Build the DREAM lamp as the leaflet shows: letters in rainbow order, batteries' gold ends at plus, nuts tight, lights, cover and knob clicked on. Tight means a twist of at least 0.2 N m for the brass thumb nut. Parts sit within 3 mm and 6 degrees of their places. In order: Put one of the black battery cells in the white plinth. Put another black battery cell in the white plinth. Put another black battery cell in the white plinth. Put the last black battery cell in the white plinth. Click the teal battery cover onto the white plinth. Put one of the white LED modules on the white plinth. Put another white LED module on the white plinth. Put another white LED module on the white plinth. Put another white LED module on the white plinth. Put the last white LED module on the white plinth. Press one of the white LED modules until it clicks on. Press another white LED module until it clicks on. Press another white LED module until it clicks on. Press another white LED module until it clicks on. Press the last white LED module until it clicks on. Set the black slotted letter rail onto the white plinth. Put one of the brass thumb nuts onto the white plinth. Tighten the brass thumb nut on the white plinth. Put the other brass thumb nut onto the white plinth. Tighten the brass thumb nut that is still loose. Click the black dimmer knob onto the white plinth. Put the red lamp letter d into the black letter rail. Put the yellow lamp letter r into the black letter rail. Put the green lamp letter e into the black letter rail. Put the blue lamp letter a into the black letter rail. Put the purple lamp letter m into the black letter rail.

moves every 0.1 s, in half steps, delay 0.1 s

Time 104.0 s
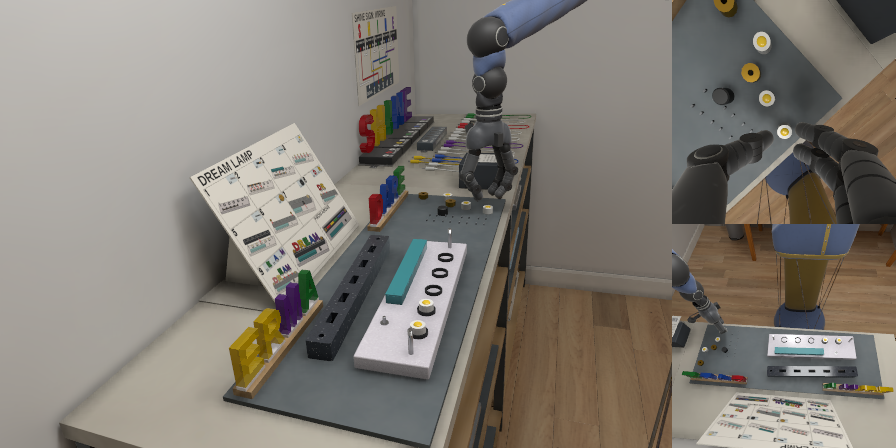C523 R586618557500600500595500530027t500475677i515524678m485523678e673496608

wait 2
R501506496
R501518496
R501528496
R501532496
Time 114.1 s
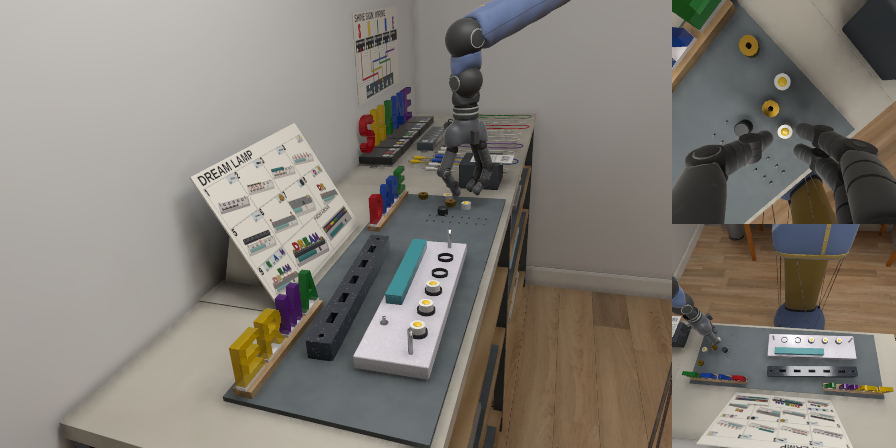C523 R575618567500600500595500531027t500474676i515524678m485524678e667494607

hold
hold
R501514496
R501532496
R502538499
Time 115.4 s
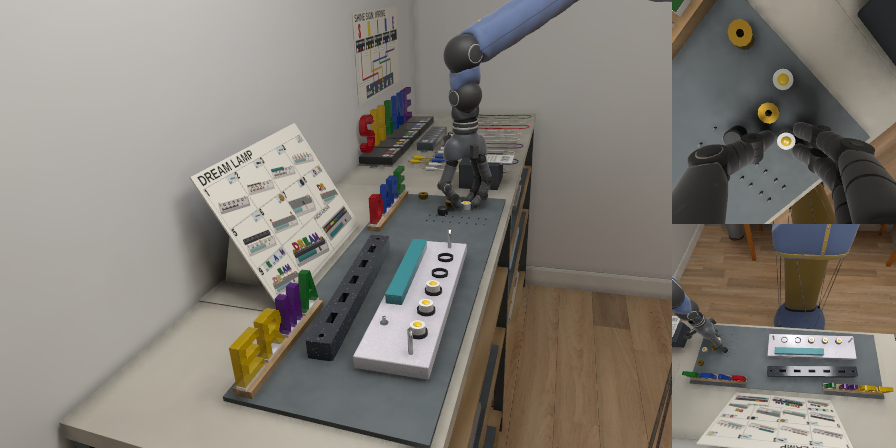C523 R575626567500600500595500531021t500477676i515520678m485521678e664497607

Rt500504500i500496500m500496500
Rm500496500
Rt500505498i500496498m500496498
Rt500518492i500486494m500486494
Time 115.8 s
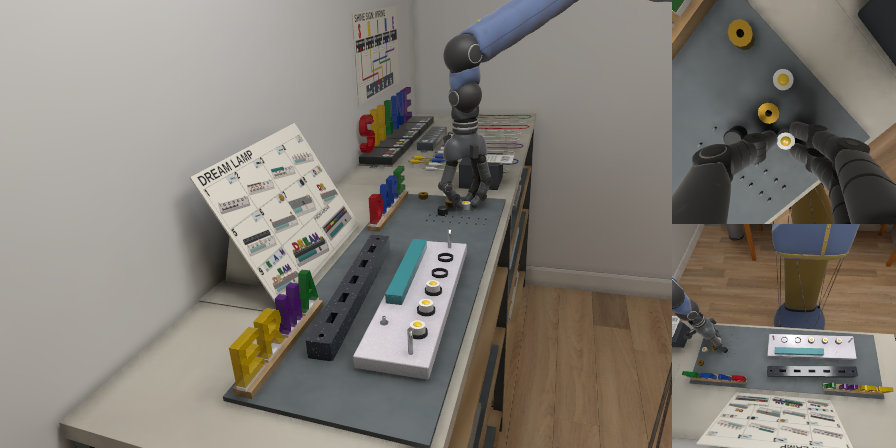C523 R575626567500600500595500531015t500480676i515516678m485518678e664497607

Rt500529485i500478490m500478490
Rm500478490
Rt500525488i500482492m500478491
Rt500519491i500486494m500482493
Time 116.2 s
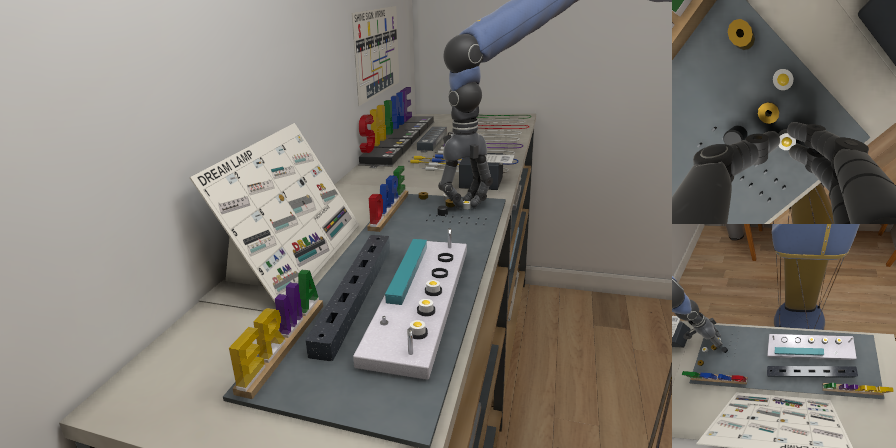C523 R575626567500600500595500531010t500483675i515514676m485518677e664497607

Rt500517493i500487496m500483494
R501494496m500484494
R502480494i500487495
R498462487e501484498
R485442458500498500500t500516493i500489495m500485494e480470496
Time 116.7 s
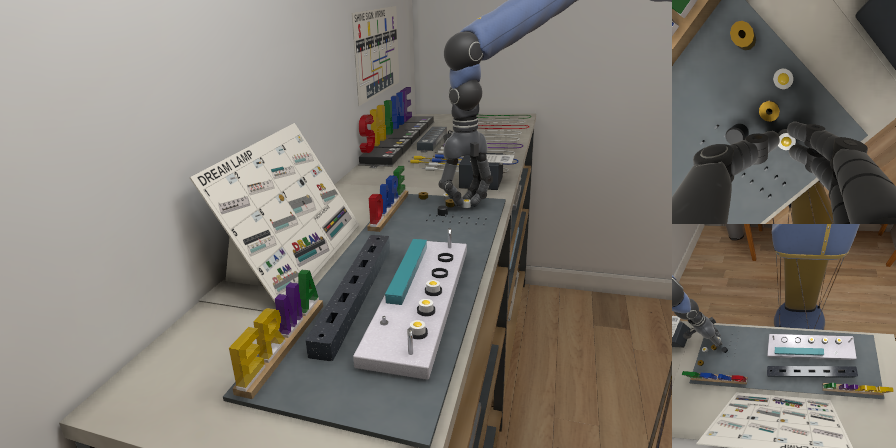C523 R575623566500600500595500531011t500483675i515514677m485518677e665495607

R473430426t500515494i500490496m500486495e449464490
R464436398t500516493m500485494e421462484
R459448387501498498500t500518492i500488495m500483494e407466482
R457458382t500520491i500486494m500482493e393466474
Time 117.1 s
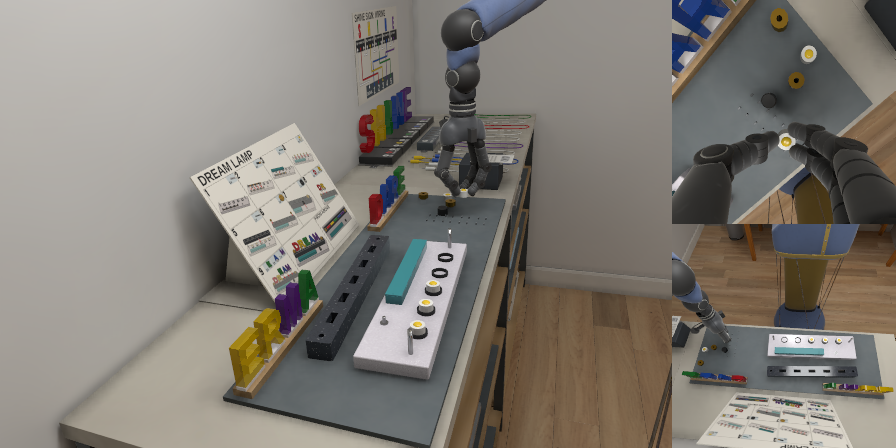C523 R569611550500600500595500532011t500483675i515514677m485518677e655488606

R458466378t500521490i500485493m500481492e390468469
R458474376498498499500t500519491i500487494m500483493e386472461
R458480376e385478457
R456484375t500520491m500482493e383482450
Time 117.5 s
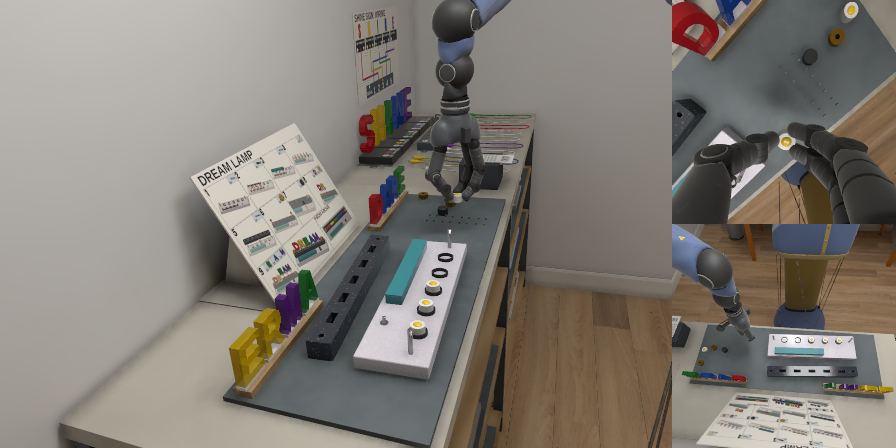C523 R558604521500600501594499533010t500483675i515513677m485518677e622479595

R456488375500498500500i500486494m500481492e383484444
R456494375e381494435
R456500375498498501500e389500431
R456510375498498501500e392508428
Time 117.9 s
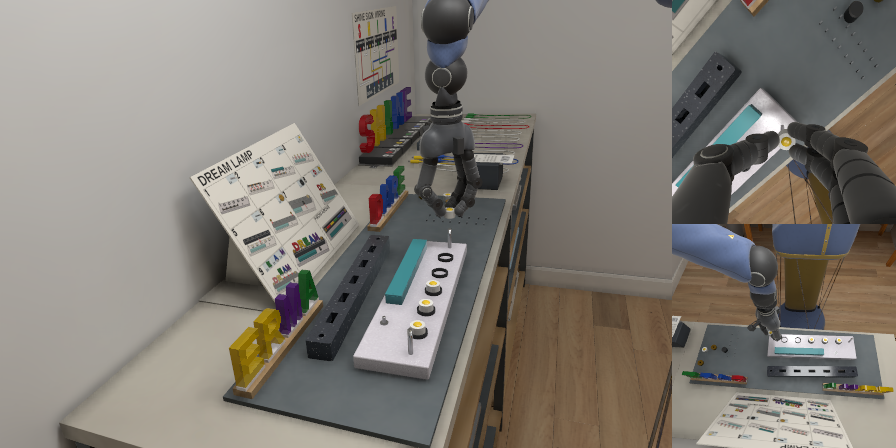C523 R549603498501600501594499534010t500483675i515513677m485517677e601476584

R459520380e395520424
R468536399t500518492i500488495m500483493e411530433
R475542426t500519491i500487495m500482493
R487540457498498501500t500520490m500481492
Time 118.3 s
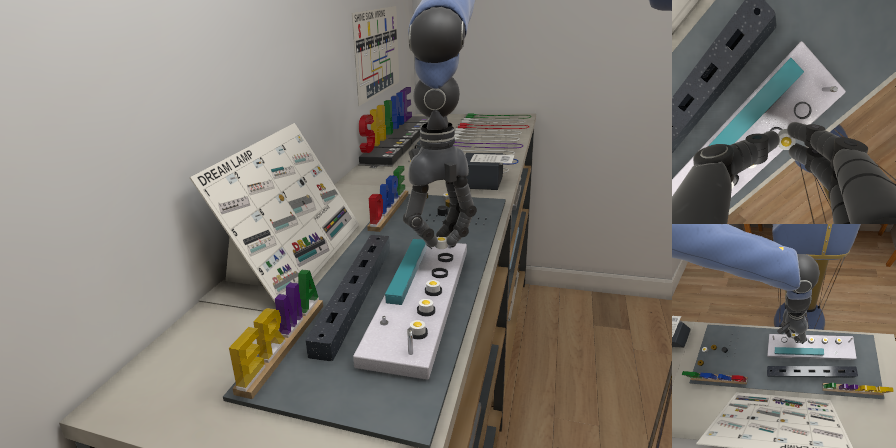C523 R541611474501600501594499535010t500483675i515513677m485518677e574480564

R495528482i500486494
R501516496t500520491
R502506499t500515494i500490496m500485494
Rt500514495i500491497m500486495
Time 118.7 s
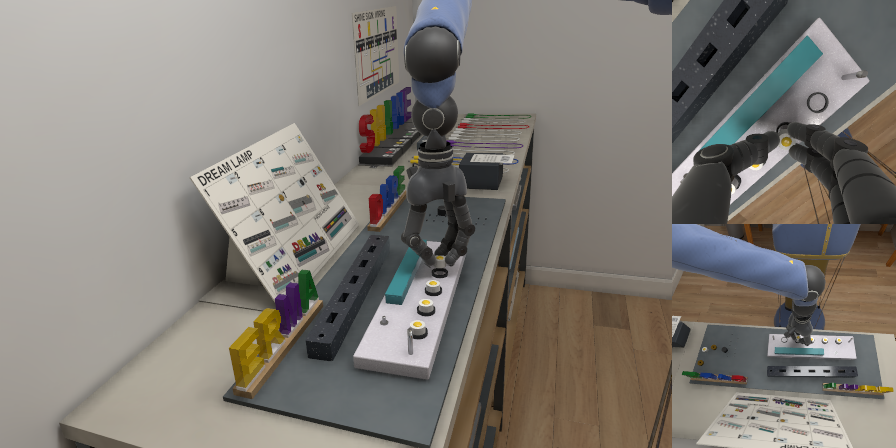C523 R540615472500600500593500536010t500483675i515514677m485518677e572484563

Rt500514494
hold
R501498498
Rt500513495i500492497m500487495
R501498498
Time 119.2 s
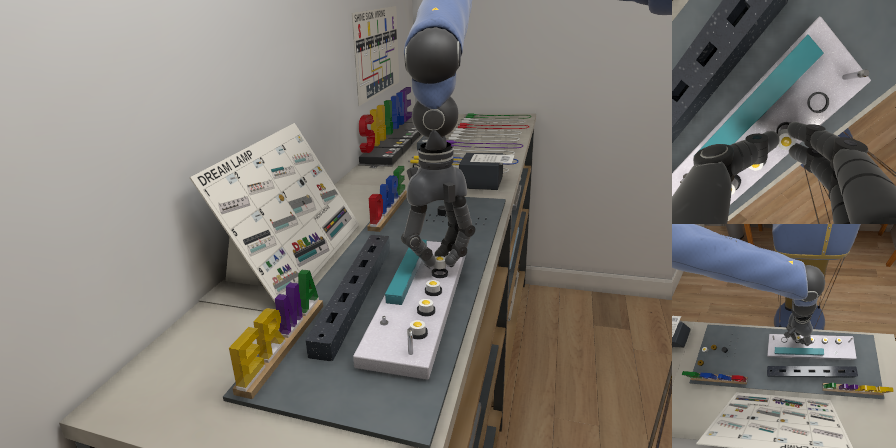C523 R540615472500600500593500536011t500482676i515514677m485518678e572485563

hold
hold
R501504498501500496500t500512495i500493497
R501510498m500488495
R501512498499500496500
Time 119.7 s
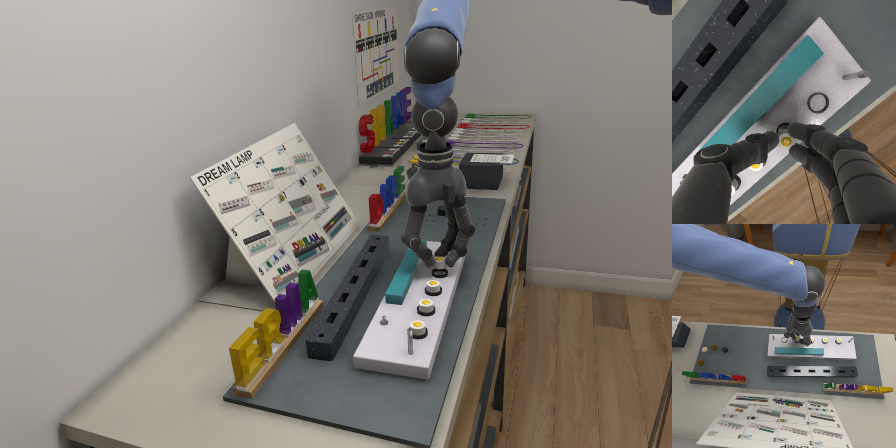C523 R540616472501600500593499536011t500482676i515514677m485518678e571485562

R501512498
R502510499
R502508499
hold
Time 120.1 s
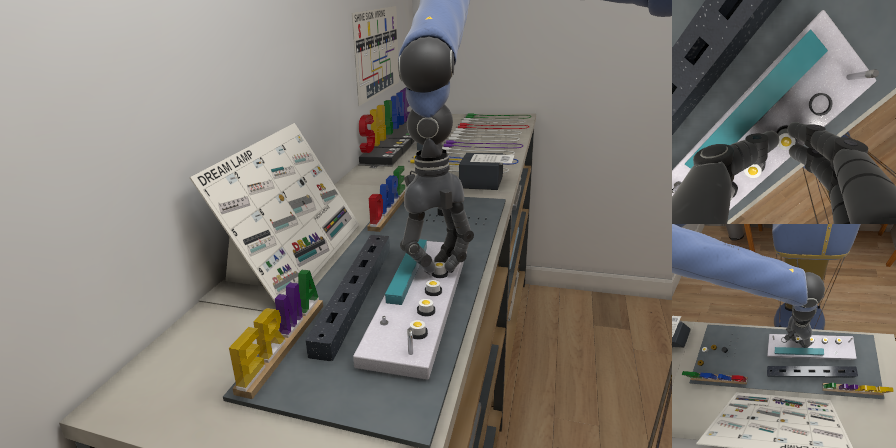C523 R540619472503600500593497536011t500482676i515514677m485518677e571488563

Rt500515494i500492497m500486495
Rt500518492i500489496m500483493
Rt500520490i500487495m500482492
Rt500521490m500481492
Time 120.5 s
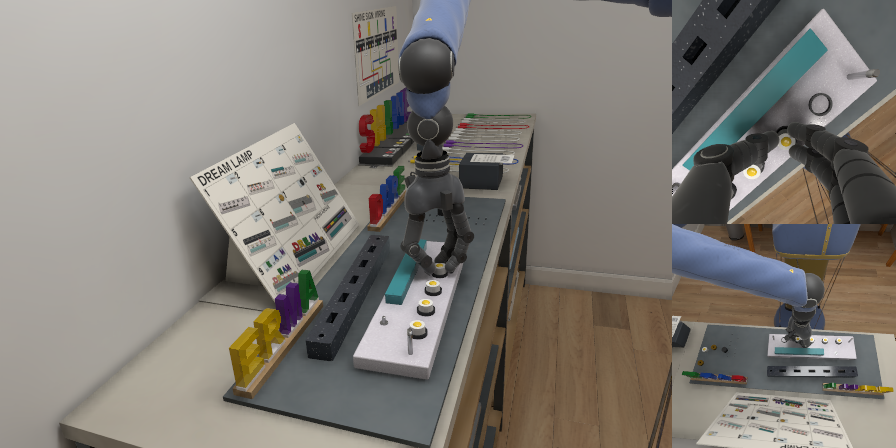C523 R540619472503600500593497536011t500482676i515514677m485517677e571488563

Rt500516493i500490496m500485494
Rt500505498i500496499m500495498
R501498496t500499500i500501500m500501500
Rt500498500i500502500m500502500
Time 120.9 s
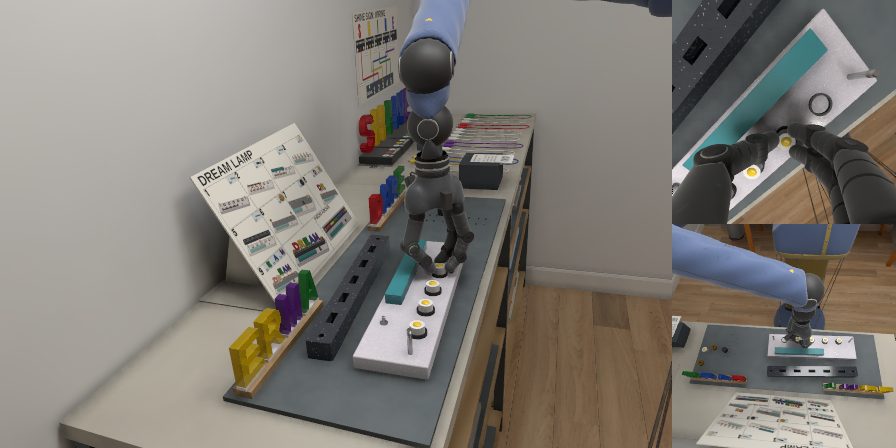C523 R539619472503600500593497536012t500482676i515514677m485518677e571488563

Rt500497500i500504500m500503500
Rt500496500i500505500m500504500
hold
Rt500499500i500505501m500501500
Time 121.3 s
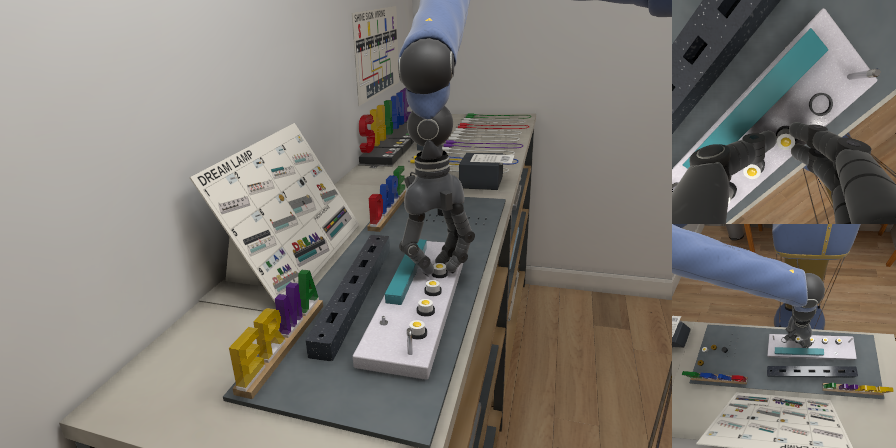C523 R539619472503600500593498536020t500478676i515518677m485522677e571488563

Rt500499500i500505501m500501500
Rt500498501
hold
hold
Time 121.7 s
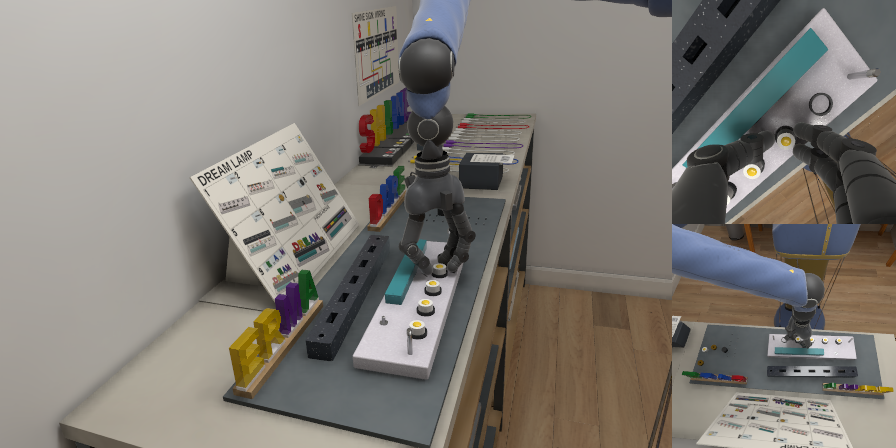C523 R539619472503600500593498536025t500476676i515523678m485523678e571488563

hold
hold
Rm500501501
hold
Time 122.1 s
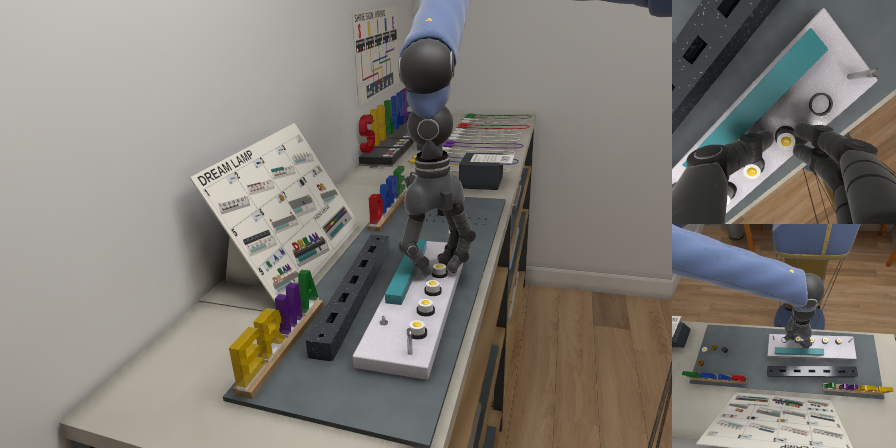C523 R539619472503600500593498536026t500475677i515523678m485523678e571488563

Ri500501500
hold
hold
hold
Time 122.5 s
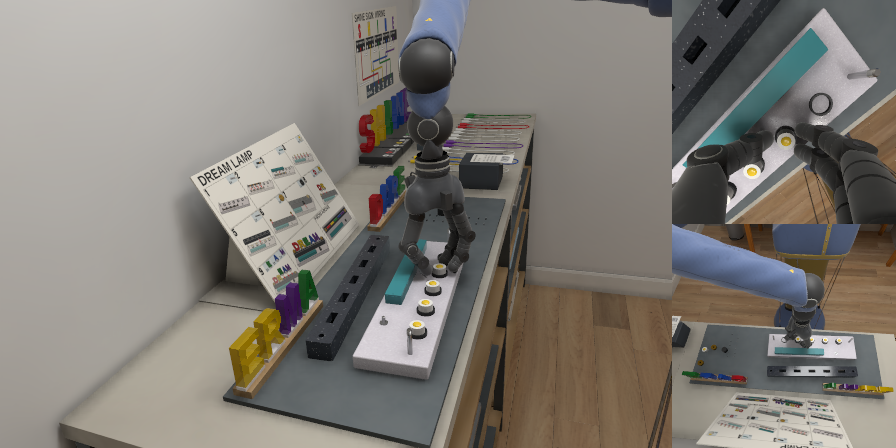C523 R539619472503600500593498536027t500475677i515524678m485524678e571488563

hold
hold
hold
hold
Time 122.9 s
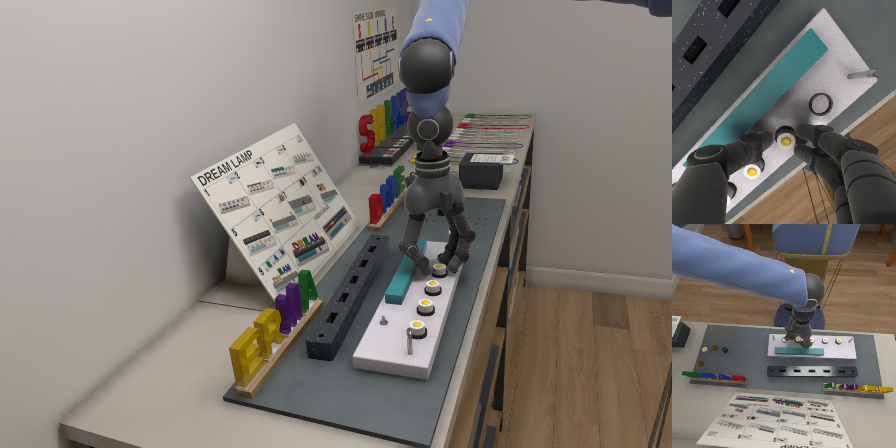C523 R539619472503600500593498536027t500475677i515524678m485524678e571488563

hold
hold
hold
hold
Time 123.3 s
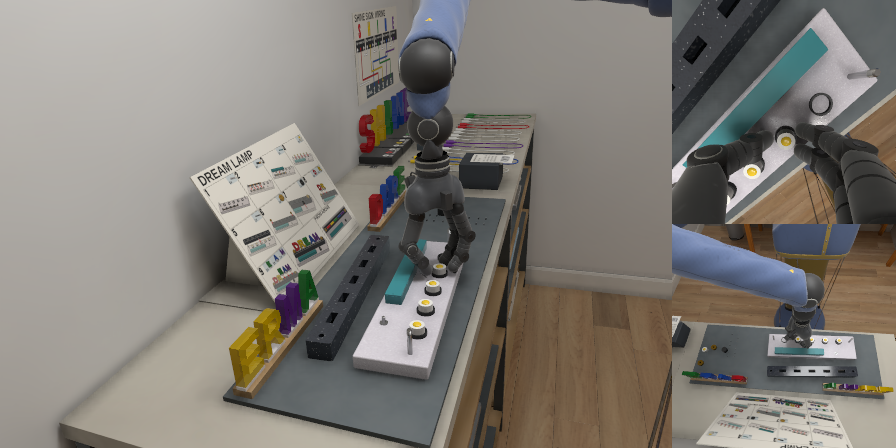C523 R539619472503600500593498536027t500475677i515524678m485524678e571488563

hold
hold
hold
hold
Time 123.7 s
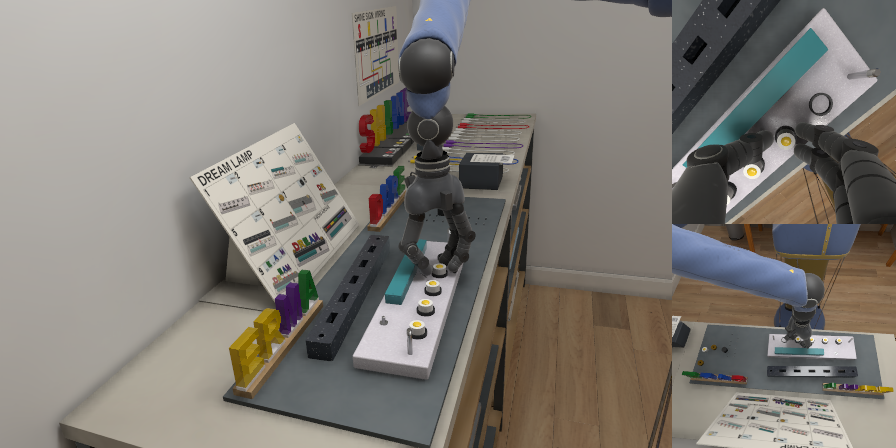C523 R539619472503600500593498536027t500475677i515524678m485524678e571488563

hold
hold
hold
hold
